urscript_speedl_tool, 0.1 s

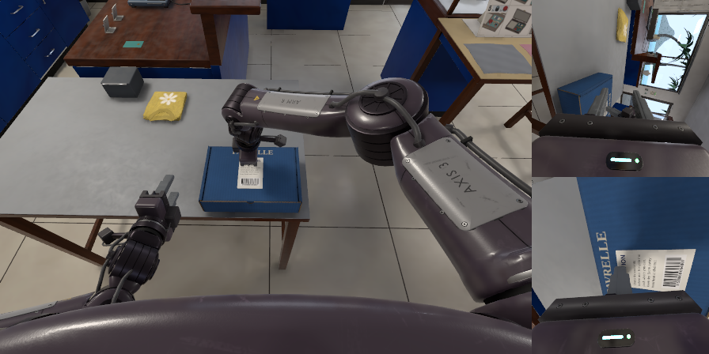R -46 630 476, 0 96 28, -1 28 -96, 0. L -231 530 306, 2 34 94, 1 -94 34, 44. Base. Head 0 57. Camera 720, 0 84 54, 100 0 0

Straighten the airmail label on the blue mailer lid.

speedl(in_tool([0.000, 0.000, 0.000, 0.00, 0.00, 0.00]), a=5) # right
rq_move(255) # right
speedl(in_tool([0.006, -0.003, -0.002, 0.00, 0.00, 0.00]), a=5) # left
rq_move(153) # left
set_base([0.000, 0.000, 0.00])
set_head([0.00, 0.00])
